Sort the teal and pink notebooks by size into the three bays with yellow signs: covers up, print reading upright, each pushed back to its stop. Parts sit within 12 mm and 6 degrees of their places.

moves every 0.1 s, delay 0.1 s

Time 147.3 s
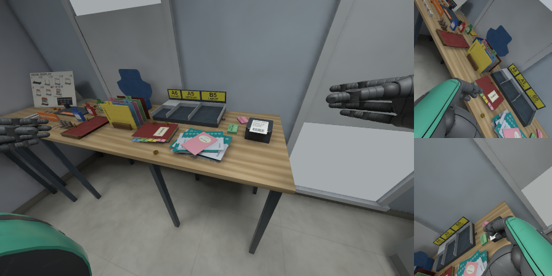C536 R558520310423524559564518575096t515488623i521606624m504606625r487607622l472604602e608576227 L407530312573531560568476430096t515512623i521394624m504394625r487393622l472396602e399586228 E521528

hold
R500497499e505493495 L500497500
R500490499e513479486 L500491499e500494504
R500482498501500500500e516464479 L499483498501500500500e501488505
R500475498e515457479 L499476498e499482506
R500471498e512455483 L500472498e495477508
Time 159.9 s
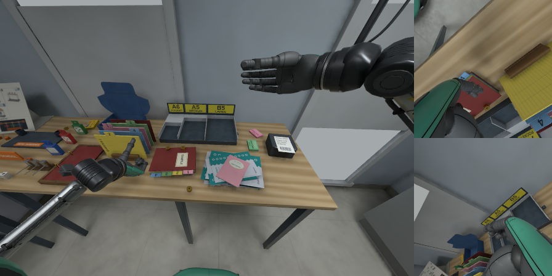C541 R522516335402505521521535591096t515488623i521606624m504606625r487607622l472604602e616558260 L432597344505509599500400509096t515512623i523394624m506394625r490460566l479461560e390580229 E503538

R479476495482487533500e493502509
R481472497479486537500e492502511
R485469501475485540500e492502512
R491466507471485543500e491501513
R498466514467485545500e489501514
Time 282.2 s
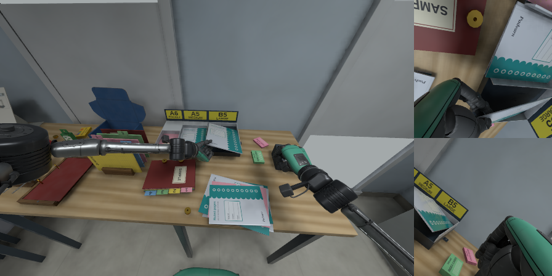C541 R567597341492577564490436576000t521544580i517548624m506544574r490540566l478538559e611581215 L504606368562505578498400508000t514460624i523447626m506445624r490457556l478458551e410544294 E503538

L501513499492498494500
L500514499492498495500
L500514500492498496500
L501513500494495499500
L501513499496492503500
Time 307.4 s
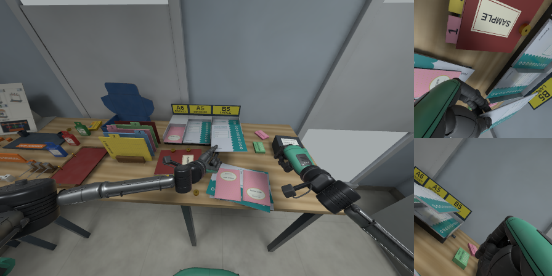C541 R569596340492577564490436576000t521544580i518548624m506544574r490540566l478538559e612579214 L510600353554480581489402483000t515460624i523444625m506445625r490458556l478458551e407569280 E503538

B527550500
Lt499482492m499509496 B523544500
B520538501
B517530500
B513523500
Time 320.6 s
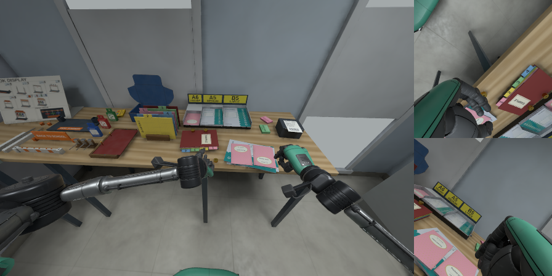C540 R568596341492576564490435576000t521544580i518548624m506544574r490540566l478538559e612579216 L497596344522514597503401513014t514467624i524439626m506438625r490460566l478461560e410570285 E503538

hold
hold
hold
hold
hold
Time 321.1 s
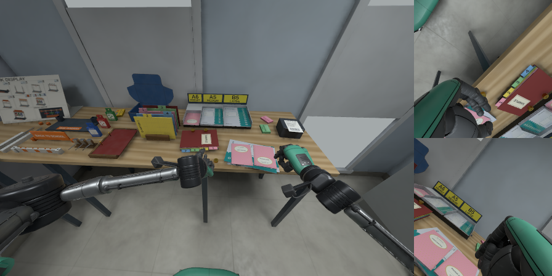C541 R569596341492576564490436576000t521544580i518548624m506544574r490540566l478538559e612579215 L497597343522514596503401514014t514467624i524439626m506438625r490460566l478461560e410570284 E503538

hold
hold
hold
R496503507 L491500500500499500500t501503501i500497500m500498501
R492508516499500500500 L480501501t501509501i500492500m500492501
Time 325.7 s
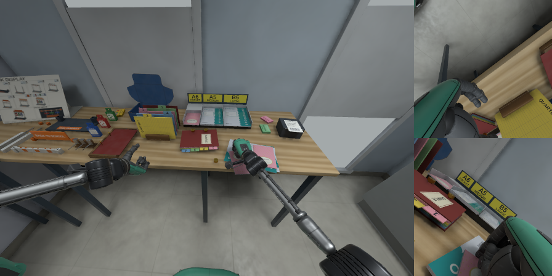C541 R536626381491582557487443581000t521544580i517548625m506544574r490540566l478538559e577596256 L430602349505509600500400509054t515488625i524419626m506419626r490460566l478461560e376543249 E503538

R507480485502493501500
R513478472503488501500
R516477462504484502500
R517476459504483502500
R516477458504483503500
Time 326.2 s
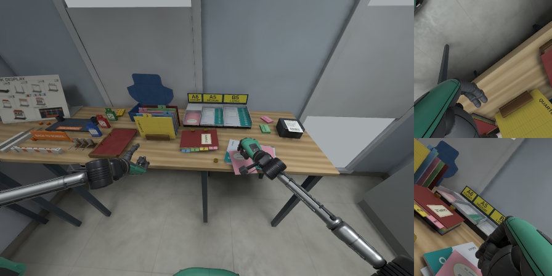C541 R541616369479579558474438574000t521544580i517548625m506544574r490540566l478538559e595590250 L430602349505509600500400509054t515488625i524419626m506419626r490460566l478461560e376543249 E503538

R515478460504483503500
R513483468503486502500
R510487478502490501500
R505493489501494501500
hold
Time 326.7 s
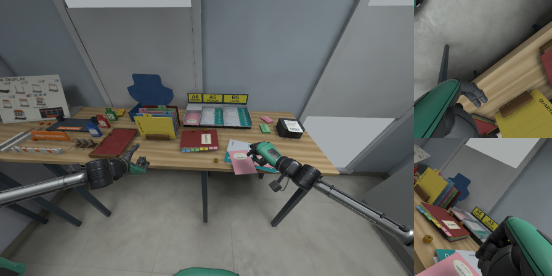C541 R547606353464574556460433563000t521544580i517548625m506544574r490540566l478538559e617571241 L430602349505509600500400509054t515488625i524419626m506419626r490460566l478461560e376543249 E503538

R500500500
hold
hold
Rt500500508i499509502m500500504
Rt498492529i500526504m499505522
Rt495468542i502543503m499522541
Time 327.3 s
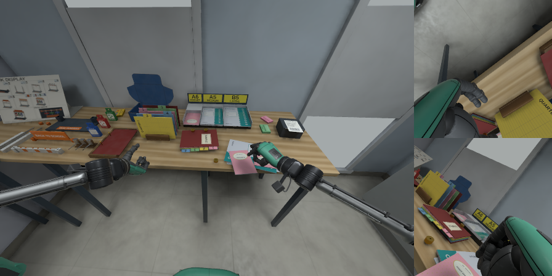C541 R547606353463574556459433562000t521544586i517552626m506543578r490540566l478538559e618569241 L430602349505509600500400509054t515488625i524419626m506419626r490460566l478461560e376543249 E503538

Rt495450532i503547498m500554543
Rt497456514i505530497m501552526l501501500
Rt499473500i504518496
Rt499489498i504510497m501516500
hold
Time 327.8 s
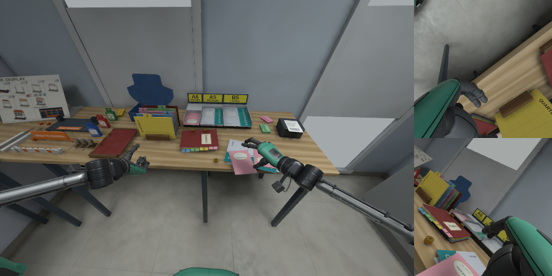C541 R547606353463574556459433562095t516491624i522603625m506600626r490540566l479539559e618569241 L430602349505509600500400509054t515488625i524419626m506419626r490460566l478461560e376543249 E503538

hold
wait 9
R499500499
Re498504498
hold
R499500497500498501500t500508501i500498500m500497499
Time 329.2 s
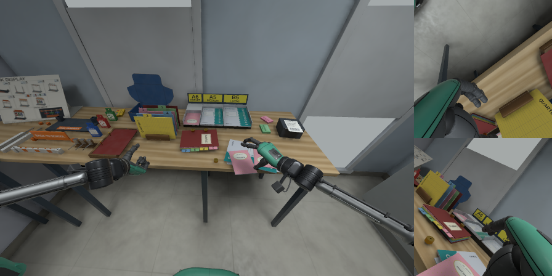C541 R547606352463574556459433562096t515488623i523603625m506606626r490540566l479539559e618570241 L430602349505509600500400509054t515488625i524419626m506419626r490460566l478461560e376543249 E503538

R497501487502494503500t500513501i500492500m500492499e510482502
R496504475504491506500t500515501i500491500m500488500e515470503
R495506466505489508500t500513500i500493499m500487500e514470501
R494507463505488509500t500513500i500491499m500487500
R492509470506494508500t500514500i500489500m500488500
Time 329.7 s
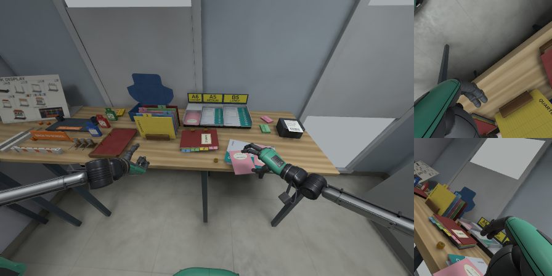C541 R545607344452569555458427554074t515504624i523593626m506593625r490540566l479539559e623561241 L430602349505509600500400509054t515488625i524419626m506419626r490460566l478461560e376543248 E503538

R491510480507503506500t500507500i500489500m500488500
R490511488508510503500t500504500i500489500m500490500
R492511493509514502500t500502500i500495500m500495500
R493511496509516501500t500502500i500496500m500497500
R493511496509516501500t500502500
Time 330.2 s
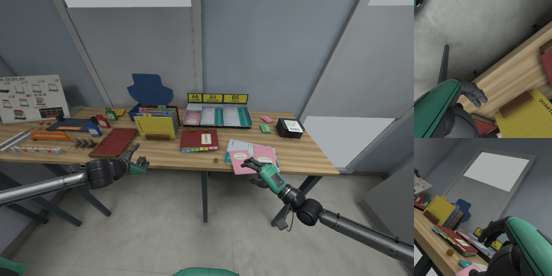C541 R541612334451556567468417546045t515516624i523577626m506576625r490540566l479539559e621567235 L430602349505509600500400509054t515488625i524419626m506419626r490460566l478461560e376543248 E503538

R493512496510516501500t501509499i500495499m500495499r500501498l500500499
R493512497510516500500t500502500i500498500m500499500r500501500l500499500e476530489
R492512497510517500500t500499500i500501500m500501500l500500501e473529491
R492511497509517501500m500502501r500500501e471529491
R492512497509516501500
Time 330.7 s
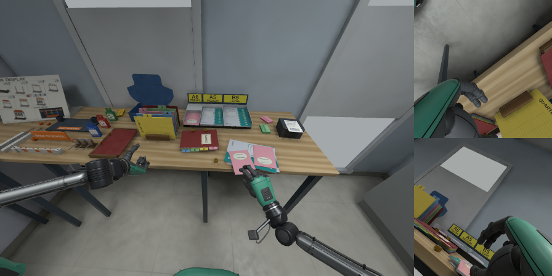C541 R539618334473542587483409539038t515521624i523574625m506574625r490541566l478539559e609584228 L430602349505509600500400509054t515488625i524419626m506419626r490460566l478461560e376544249 E503538

R493511498509516501500
R493511498510516501500
R493511498510516501500
R492511498509516501500
R492511498509517501500
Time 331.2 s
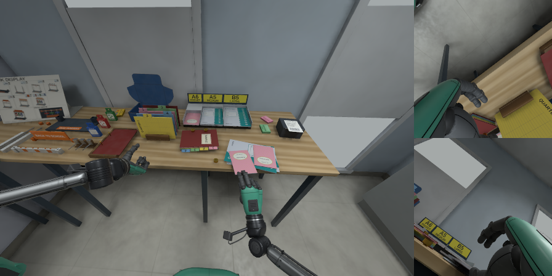C541 R536624333502525597496403525041t515519624i523575625m506575625r490541566l478539560e587599225 L430602349505509600500400509054t515488625i524419626m506419626r490460566l478461560e376543249 E503538

R492511499509517501500
R493510499509515501500
R495508499507512501500
R497506499504509501500
R498502500502505500500
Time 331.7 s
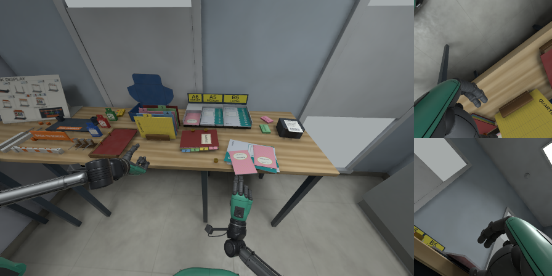C541 R534628331526512596502401512041t515519624i523575625m506575625r490541566l478539560e571604229 L431602349505509600500400509054t515488625i524419626m506419626r490460566l478461560e376543249 E503538

hold
hold
R501501504t500504500i500497500m500496500
R503502509t500505500i500495500m500495500
R504501516500501500500t500505500m500495500
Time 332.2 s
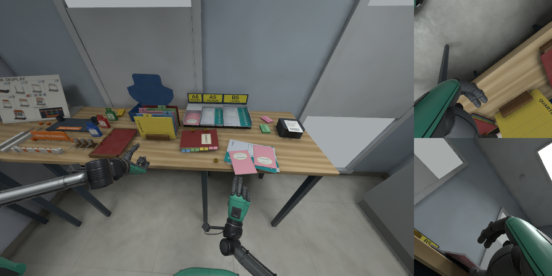C541 R534629332530510595503401510040t515520624i523574625m506574625r490541566l478539560e568605230 L430602349505509600500400509054t515488625i524419626m506419626r490460566l478461560e376543249 E503538

R506502521t500504500i500495500m500495500
R506502522t500504500i500495500m500495500
R507502521i500495500m500495500
R507502520t500504500i500495500m500495500
R507502518t500504500i500495500m500495500
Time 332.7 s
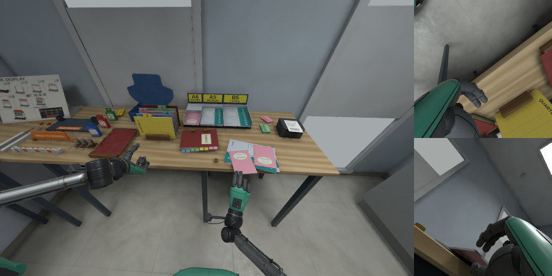C541 R537630342531510595503401510024t515526624i523566625m506566626r490541566l478539560e565604237 L430602349505509600500400509054t515488625i524419626m506419626r490460566l478461560e376543248 E503538

R504501511t500504500i500495500m500494500
R501500504t500504500i500495500m500494500
Rt500504500i500495500m500494500
Rt499504500i500495500m500494500
Rt499504500i500495500m500494500
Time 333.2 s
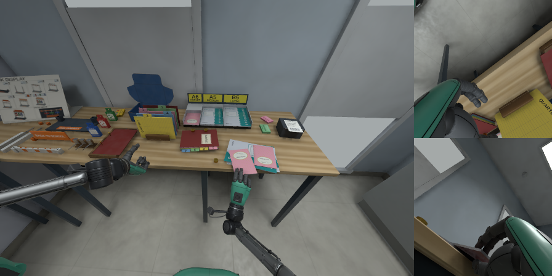C541 R538631347531510595503401510010t516532624i523558626m506557626r490541566l478539560e564604241 L430602349505509600500400509054t515488625i524419626m506419626r490460566l478461560e376543249 E503538

Rt500504500i500495500m500495499
Ri500495500m500499499
Rt501505498i500498499m500497498r500500499l501500499
Rt501511496i499497498m499494497r500500497l501500497
Rt501514495i498495497m499492497
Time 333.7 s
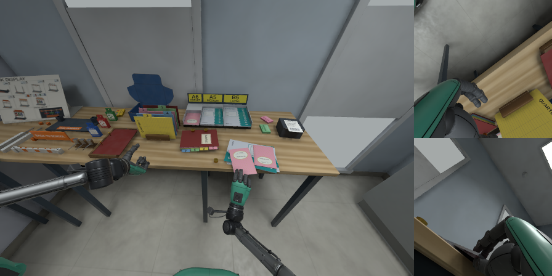C541 R538631347531510595503401510003t515535625i524553626m506553626r490541566l479539560e564604241 L430602349505509600500400509054t515488625i524419626m506419626r490460566l478461560e376543249 E503538

R500499500m499493496r500500497l501500497 Lt500495500i500503500m500503500
R500496500501500500500i499494497m500492496r500500497 Lt500494500i500505500m500505500
R500492499502499500500i499494498l500500498e507499502 Li500505500m500506500
R501486498505497499500t501513496r500500497l500500498 Lt500496499i500502499m500502499
R501481498506495498500 Lt501490498i500505499m500505498r500499498l501500498
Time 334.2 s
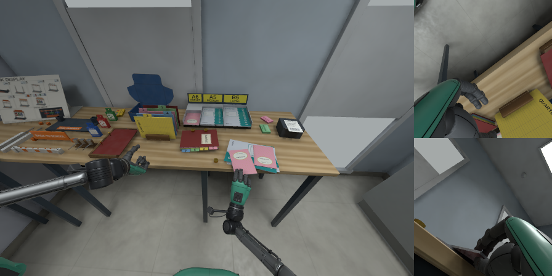C541 R538629347530509595503400508000t515537624i523552625m507552625r490540561l479539556e565604242 L431602349505509600500400509044t515483625i524423626m506423626r490460566l478461560e376543249 E503538

R501478498506493498500r500501497l500501498 Lt500499500i500501500m500501500r500499500l501500500
R501478498505492499500 Lt500503501r500500501
R502479500503489499500 Ll500500501
R503480501501487499500m498492496r500501498l500501498
R503481502498484499500
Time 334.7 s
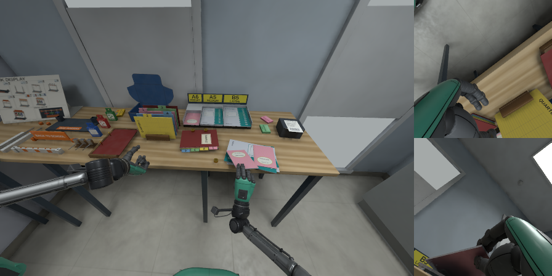C541 R538618346518500598500400500000t515538624i523553625m507552626r490541558l478540553e575602240 L430602349505509600500400509041t515481625i524425625m506425625r490460566l479461559e376544249 E503538

R503482502496482500500 L502500500500501500500
R504482503495481500500t501511496i499493497r499501499l500501499 L513501499502506497500
R504482504495481500500 L524503499504511494500
R504482504495481500500 L530503498505514493500
R504483504496481499500 L531503499505515493500
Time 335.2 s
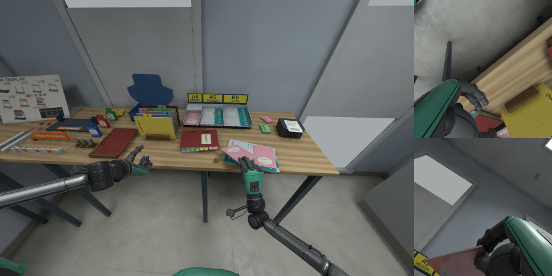C541 R538608348483507598498400507000t515538624i524553625m506552626r490543556l478542551e596593239 L437602349515504599495400505041t515481625i524425625m506425625r490460566l479461560e376545249 E503538

R504483505496481499500 L532504499505516493500
R503484506496481498500 L531504499505516493500
R500485507497481497500 L531504499505515493500
R499486508498481497500 L531504499505515493500
R497487509500481496500 L532504500505515493500
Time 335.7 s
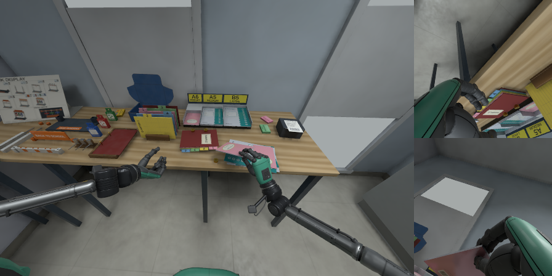C541 R538601350454514588491401511000t515538624i524553625m506552626r489543556l478542551e606583244 L453604348539494592485401499041t515481625i524425625m506425625r490460566l479461560e377548250 E503538

R496487510501481495500 L531504500504515493500
R495488510501481495500 L531504500504515493500
R495488510500481495500 L531503500505515493500
R495488510500481494500 L532504499505515493500
R494487511501481494500 L532504500505515493500
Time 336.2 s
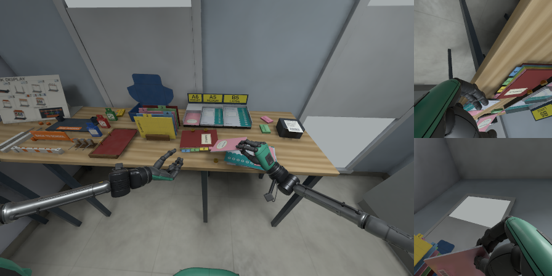C541 R534595354429518567480402505000t515538624i524553625m506552626r489543556l478542551e609574256 L470605347560480577472404497041t515481625i524425625m506425625r490460566l479461560e381556255 E503538

R494487511501481495500 L532504500505515493500
R493487510500482495500 L531503501505515493500
R494489508500485495500 L525503500504512494500
R496492506500489497500 L518502500502509496500
R498496503500494498500 L510501499
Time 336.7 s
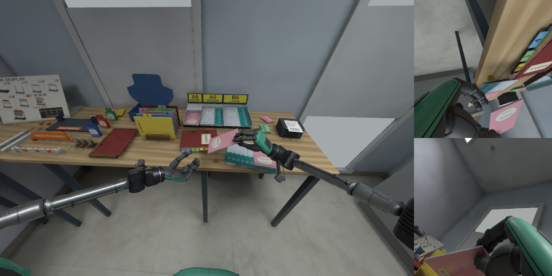C541 R531589358413526542470405496000t515538624i524553625m506552626r489543556l478542551e605567270 L487607347574465558459409498041t515481625i524425625m506425625r490460566l479461560e388565262 E503538

hold
L500500499500500500500
hold
hold
L503502502499501498500t500496500i500503500m500503500
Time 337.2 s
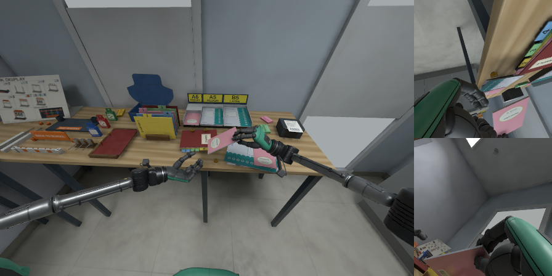C541 R530588358411528537468405494000t515538624i524553625m506552626r489543556l478542551e603566272 L489607346576464554458409499041t515481625i524425625m506425625r490460566l479461560e390566264 E503538

L506506503497502495500t500494500i500505500m500505500
L511510505495504493500t500494500i500505500m500505500
L514510508494505492500t500494500i500505500m500505500
L517503511496503494500t500495500i500505500m500505500
L519496512498501497500t500495500i500505500m500505500
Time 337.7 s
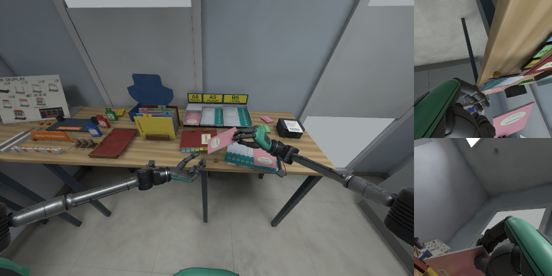C541 R530588358411528537468405494000t515538624i524553625m506552626r489543556l478542551e603566272 L494611349575460553449415508027t515474625i524432625m506432625r490460566l479461560e396571269 E503538

L519491512t500495500i500505500m500505500
L517490512t500495500i500505500m500505500
L516491511t500495500i500505500m500505500
L514492510t499495500i500505500m500505500
Rt500511496 L509494506t499495500i500505500m500505500
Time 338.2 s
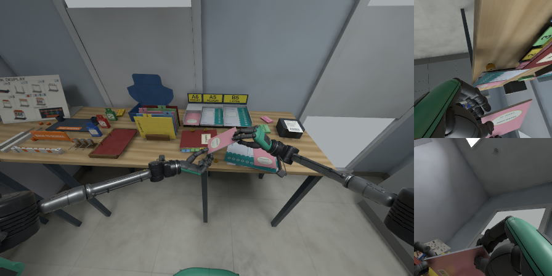C541 R530588358411528537468405494000t515538624i524553625m506552626r489543556l478542551e603566272 L503607355574459553448415508013t516467625i524439626m506439626r490460566l479461560e401571274 E503538

Lt500495500i500506500m500505500
L500500500t500494500i500506500m500506500
Lt500494500i500506500m500506500
Lt500495498i499502499m500502499r500500499
Lt501489495i499504497m500503496r500500497l500500498
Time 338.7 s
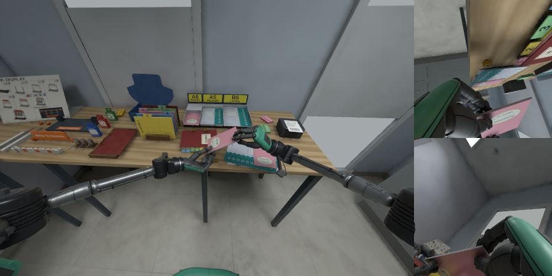C541 R530588358411528537468405494000t515538623i524553625m506552626r489543556l478542551e603566272 L505606357574459553448415508001t515462626i524446626m506446627r490460566l479461560e402570276 E503538

Lt502484493i498506496m499506495
Lr500500497l501500497
Lr500500497
Lr500500497l501499498
Lr500500497l500500498
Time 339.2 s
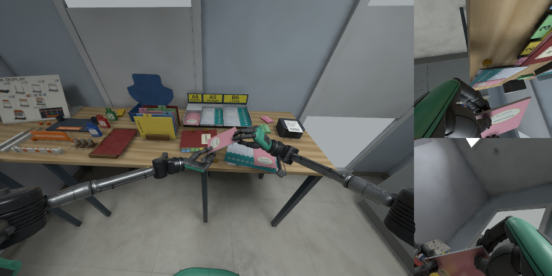C541 R530588358411528537468405494000t515538623i524553625m506552626r489543556l478542551e603566272 L505606357575459553448415508000t515460624i524446625m506445625r490460562l479461556e402570276 E503538

hold
Rt500508498i499495498m500493497 Lr500499497l500500498
Rt500503499i500498499m500498499
Rt500499500i500501500m500501500 Lr500499498l500499498
Rt500499500i500501500
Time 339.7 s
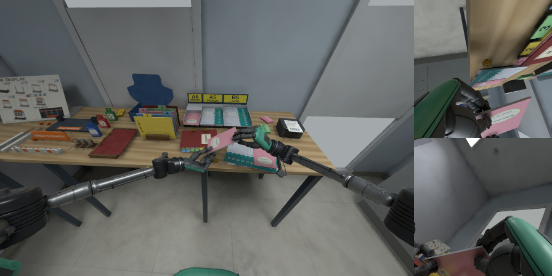C541 R530588358411528537468405494000t515537624i524553625m507552626r489543556l478542551e603566272 L505606357575459553448415508000t515460624i524446625m506445625r490459558l479460553e402570276 E503538

Rt500499500i500502500m500502500 Lr500499498l500499498
Rt500498500i500502500m500503500
Rt500494500i500507500m500507500r500499501l500499501
Rt500489500i500512500m500514499r501497503l501497503 Li498508497r499498499l500499500
Rt500484500i500516500m500517499r500498506l501498506
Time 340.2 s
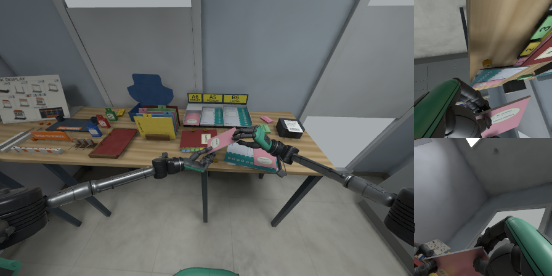C541 R530588358411527537468405494008t515533624i524557625m506557626r490542556l478542551e603566272 L505606357575459553448415508000t515460624i524446625m506445625r490458556l478459551e402570276 E503538

Ri500514500m500514499l501499504
Rt500494500m500508500r500500503
Rr500500502l500500502
Rr500500502
Rr500500502
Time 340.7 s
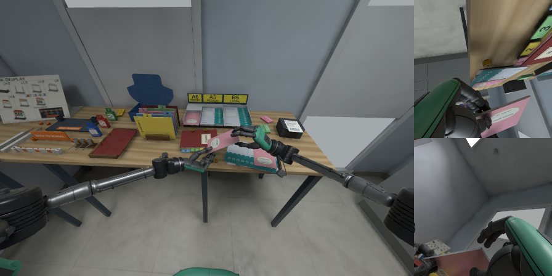C541 R530588358411527537468405494042t515519624i524575625m506575625r490540563l478540557e603566272 L505606357575459553448415508000t515460624i523446625m506445625r490457556l478458551e402570276 E503538

Rr500500502l501500502
Rr500500502
Rr500500502
hold
R501499499
R511496495e508494497
R521493491
R527491488
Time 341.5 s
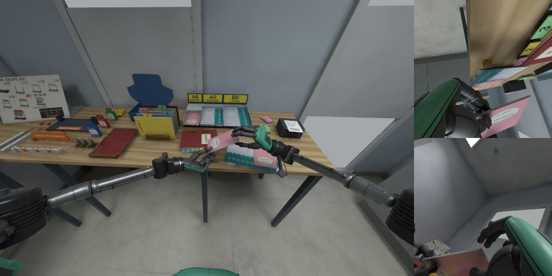C541 R532588358411528537468405494042t515519624i524575625m506575625r490540566l479540559e604565272 L505606356575459553448415509000t515460624i523446625m506445625r490457556l478458551e403570276 E503538

R526492488
R521495490497505498500
R514498492494510494500
R510501493492513492500
R509501493491513491500 L499498499500499500500
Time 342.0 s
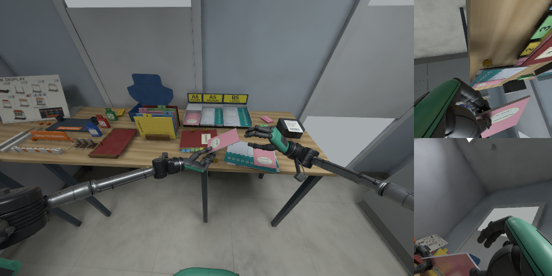C541 R543585353415533542464407500042t515519624i524575625m506575625r490540566l479540559e614559262 L505606356575459553448415509000t515460624i523446625m506445625r490457556l478458551e402570276 E503538

R508501493491514490500 L492495499499493502500
R508501494492515490500 L484491499497486504500t501487495
R507502494492515490500 L480488498497482506500
R507502494492514490500 L479487497497482506500
R507501494492514489500 L480487498497482506500
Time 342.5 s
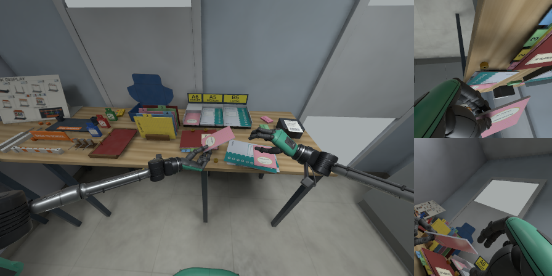C541 R548587350436553555452416525042t515519624i524575625m506575625r490540566l479540559e624552249 L499603357567465566451413503000t514460624i523446625m506445625r490457556l478458551e397568272 E503538

R507502495492514489500 L481487499497482505500
R507502495493514490500 L482488499497482505500
R506503495494514490500 L482489499497483505500
R503503495495511491500 L485490499498486504500e498502494
R502503496495507493500 L488493499499489503500
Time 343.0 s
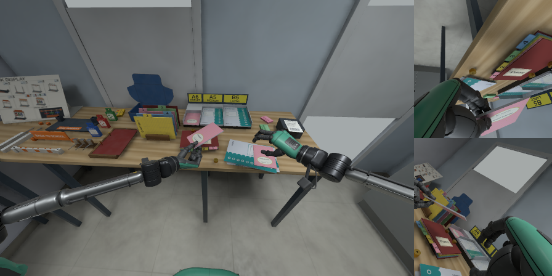C541 R552589348462570560448430549042t515519624i524575625m506575625r490540566l479540559e627548240 L489597357546475585461408494000t514460624i523446625m506445625r490457556l478458551e392566267 E503538

R503501498497506495500e494525487 L491495500499491503500
R503500499497506496500 L492495501499492502500
R505502498497508497500 L491494500499491503500
R509503495498512499500 L487491499498487504500
R515507492499516503500 L483489500497484505500
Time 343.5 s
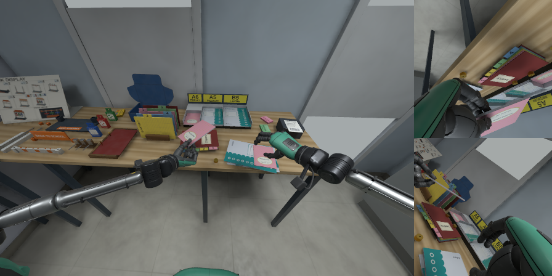C541 R554590346476577559448439560042t515519624i524575625m506575625r490540566l479540559e624560233 L483594357532479593468406490000t514460624i523446625m506445625r490457556l478458551e392567266 E503538

R519508490499518506500 L482488500497482505500
R519508490500518507500 L481487500497481506500
R519508490500518507500 L481487500497481506500
R518508491500518507500 L481488501497481506500
R514507492500514506500 L481489501498482505500
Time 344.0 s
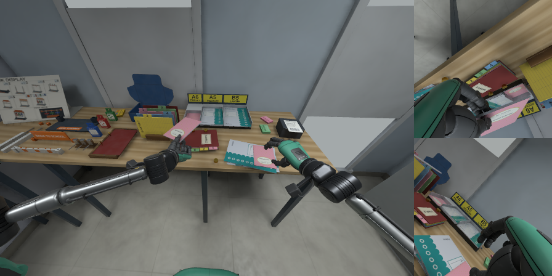C541 R564594342487577562474437573042t515519624i524575625m506575625r490540566l479540559e611581217 L472589357503487599481403488000t514460624i523446625m506446625r490457556l478458551e395568270 E503538

R509505494500510504500 L481488501498482505500
R504502498500505502500 L481488501497481506500
L482489501497481506500
L482489502497481506500
L483490502497482505500
